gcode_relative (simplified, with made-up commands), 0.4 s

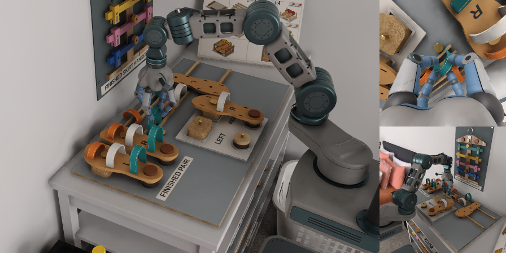R 634 72 84, 0 0 -100, 100 6 0, 34, tips 0 -26 157, 31 0 161, 0 27 158, -30 0 160. Base. Camera 37 1078 876, 34 -73 -59, -88 -47 6

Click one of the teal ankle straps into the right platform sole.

G91 G1 X-3.8 Y-2.7 Z18.5 A0.0 B0.0 C0.0 S33.7
